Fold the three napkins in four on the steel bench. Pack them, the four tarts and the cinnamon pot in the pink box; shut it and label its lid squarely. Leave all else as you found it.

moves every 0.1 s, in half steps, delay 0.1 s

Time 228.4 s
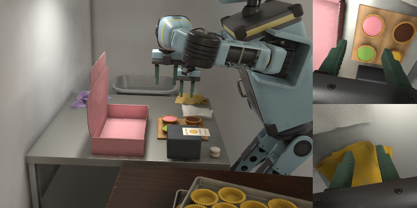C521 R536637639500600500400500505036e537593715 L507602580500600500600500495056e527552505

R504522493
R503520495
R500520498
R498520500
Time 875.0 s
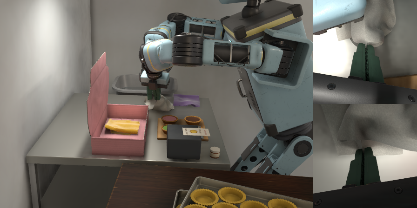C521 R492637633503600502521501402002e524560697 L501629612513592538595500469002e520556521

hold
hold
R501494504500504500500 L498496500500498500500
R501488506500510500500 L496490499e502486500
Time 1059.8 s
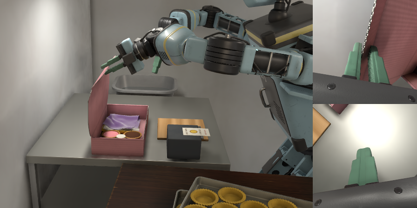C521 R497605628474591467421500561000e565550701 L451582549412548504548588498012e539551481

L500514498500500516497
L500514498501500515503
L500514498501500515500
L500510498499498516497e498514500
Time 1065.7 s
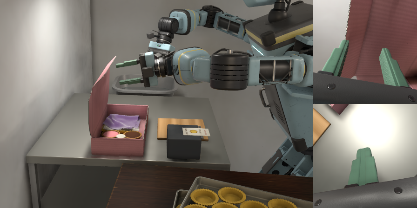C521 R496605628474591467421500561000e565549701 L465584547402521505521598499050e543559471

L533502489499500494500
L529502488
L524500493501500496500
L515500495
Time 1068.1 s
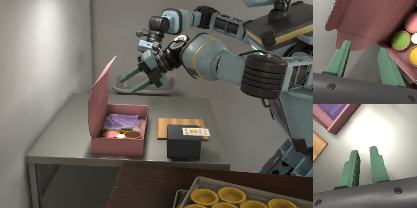C521 R483602621470589466423498564018e556550691 L471588521421560509560574532044e559556452

R476496489500502502500e488492481 L494504470512496482500e515492487
R476496487500502502504 L496504472514496485497e510492494
R476496487500504502500 L495504474514496485500
R476496489 L495506478512496484500
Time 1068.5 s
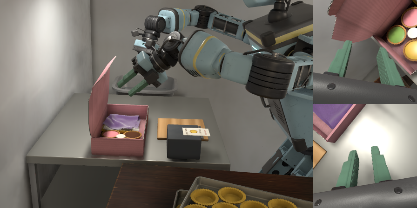C521 R478601619469589467424498565022e554548688 L470588515427568512566564539041e561555450

R474496488498502502500 L494506480512496484500
R474496488498502502504 L492506482511496486500
R476496489 L490506481511496486500
R476494489500502502500 L487508483512496484500
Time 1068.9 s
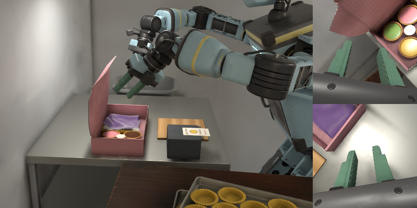C521 R472600616467588466426498567026e550549683 L468590511436575517572551547041e561556450

R476496489 L483508482512496484500
R476496489500502502504 L481508484512496484500
R478496489500502502500 L479510483512496484500
R478496489500502502500 L479512483514496485500
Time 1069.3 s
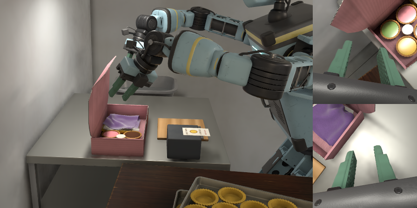C521 R467600614466588467426497568030e548550679 L465591507444580521576539553041e560556451

R480496489500502502500 L479512483513496487500
R480496489500502502504 L477510485511496486500
R481496492500502502500 L476510487511496486500
R481498492 L478512487511496486500
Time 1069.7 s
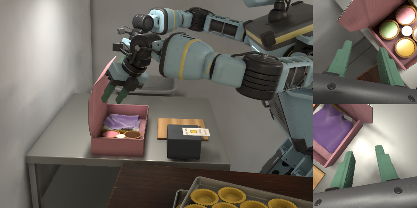C521 R463599612464587467427497569034e546550675 L460594504453584527578525558041e556557455

R483498492500502502500 L478512487509496486500
R485498493500502502505 L478510487509496488500
R485498493 L480508489508498490500
R487498493498502500500 L481508492508498492500
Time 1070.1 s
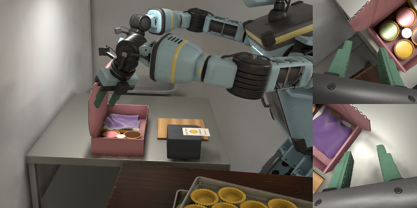C521 R459598610463587467428496569039e544551670 L455597501461586533578511561041e550559461

R489498495 L483508492506498491500
R493498496500502500504 L487506495506498493500
R495498497 L490504498505498495500
R494498499 L493504496503498497500
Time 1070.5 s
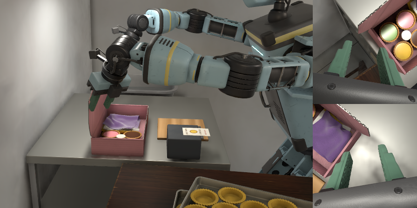C521 R457598609463587467429497570043e543551668 L452598500466587537578504563041e546560466

hold
hold
hold
R495500495e496494489 L495500505
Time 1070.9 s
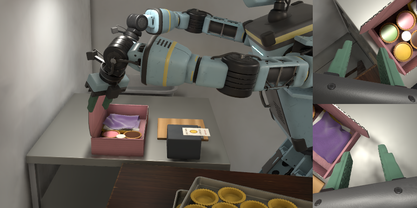C521 R457598609463587467429496570043e543551667 L451598500466587537577504563041e546560466

R490502488 L490500510
R485502482 L486502515
R483502484 L484502519
R482500482 L483500521
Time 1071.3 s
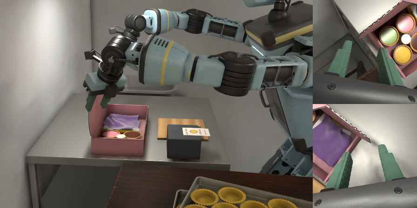C521 R454598606463587467429496570043e541551662 L449598503466587537577504563041e543560470

R482502482 L484500519
R483504482 L484500517
R485502482 L486500517
R490500488 L491500514
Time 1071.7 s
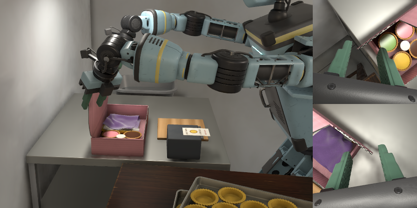C521 R450598603463587467429497570043e539553657 L446598506466587537577504563041e541560475

R493500492 L494502509
R497500495
hold
hold
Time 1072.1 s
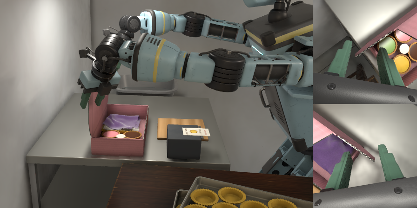C521 R449598601463587467429496570043e539553653 L444599508466587537577504563041e540560477

R500500500500500502494 L500498500500500500496
hold
R500500500500500500500 L502500502
hold
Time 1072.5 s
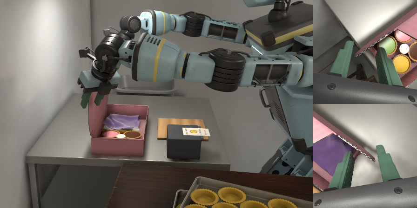C521 R449598601462587467429496570037e539553654 L445598508466587537577504563037e540560477

R500500498500500500496 L500500500500500500495
L500500500e500492500
R502500500500500500495 L502500500500500500496
R504500501 L504500499
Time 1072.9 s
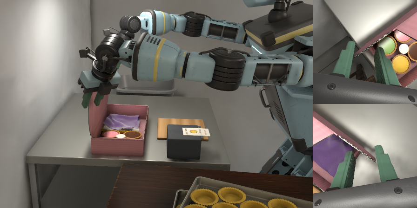C521 R449598601462587467429496570028e539553654 L445599508466587536577504563028e540559477

R504500499 L506502501500500500497
R505500497 L506502501
R507500497500502500495 L506500501500498498497
R508500500500504498500 L508500500498496498500
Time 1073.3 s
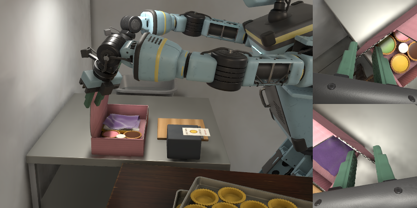C521 R450599601462587467430496571023e539553655 L446599508466587536577504564022e541559475

R508500500500506498495 L510500502498494498497
R508500500502508498500 L510500500498492498500
R511498498502508498497 L510500500498492498497
R511498498500510498500 L510498500498490498500
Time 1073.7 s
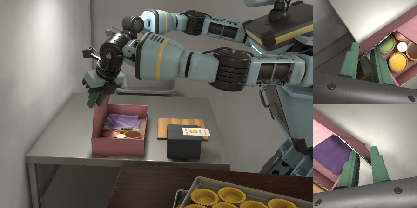C521 R452599601462587470433496574017e539552656 L448599508466588533574503567017e542558473

R509500498500510498500 L510498502498490498497
R509500498503510497497 L508500502498490498500
R509498496503512497500 L508498502498488498500
R509498496501514496500e503482495 L510498502498488498500
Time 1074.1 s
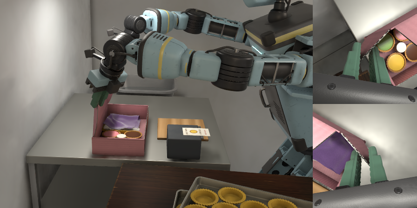C521 R454599601462589474438496579014e540550657 L450599508465589530569503573015e543557471

L506500501500492498500
L502500502
L500502502500500500500
hold
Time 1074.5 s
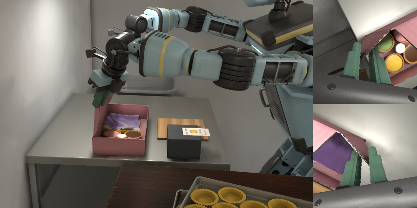C521 R455598600462589476442497582014e540548656 L451599508464589528565502576015e544557470

hold
R502500498500502500493 L502500500500498500493
L503500503
R504500499500504500500 L505498503500496500500
R503500507502508498500 L505498497498492500500
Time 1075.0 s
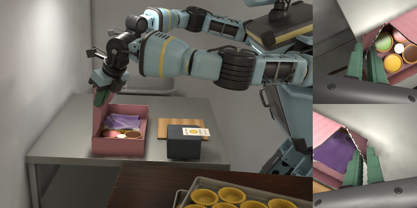C521 R456599599462589476443498582006e540548656 L451599509464589528565503576007e544557470

R503500505502510498500 L505498497498492500500
R503502503502510498503 L504498499498490498500
R504500501502512498500 L504498499498488498500
R504500501503514497500 L504496501498488498500
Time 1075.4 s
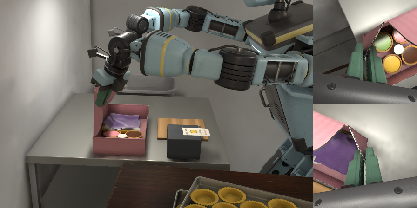C521 R456599599461590478447497585007e540547656 L452599510464590525561502579007e545556469

R505498497501514496497 L504496501497486495500
R505498495501516494500 L503496503497482495500
R503498495503518495500 L505496505497482495500
R502498498503518495506 L503496503497482495500
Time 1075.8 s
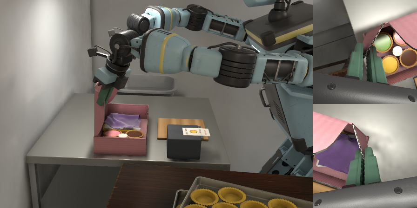C521 R457598598462591483457499590002e540545652 L453598511464591520551502586008e544554470

R502498500503512497500 L502498500499488496500
hold
R500500500500502500497
R500500500500500500500
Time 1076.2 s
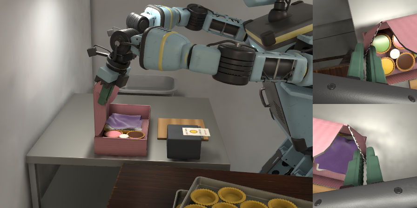C521 R458598598463592487464498593007e540545650 L453598511465592517545501589006e544554471

R500500502500500500504
hold
R500500500500500500500 L500500500500500500500
hold
